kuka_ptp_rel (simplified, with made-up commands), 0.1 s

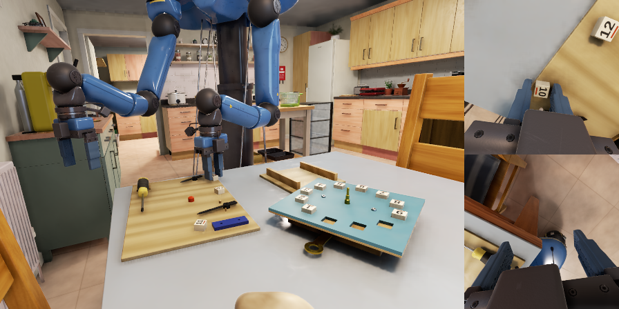R joints -8 28 83 0 -111 7, 590 -148 102, 0 0 -100, 0 -100 0, 94. L joints -16 -8 116 -1 -109 84, 368 136 27, 0 1 -100, 93 -37 -1, 30. Torso joints 655. Base. Camera 1005 506 267, -88 -42 -24, -42 91 -5

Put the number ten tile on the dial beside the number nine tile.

L: PTP_REL {A1 -0.04, A2 -0.02, A3 0.07, A4 0.00, A5 -0.06, A6 0.04}
L: GRIP(3.0)
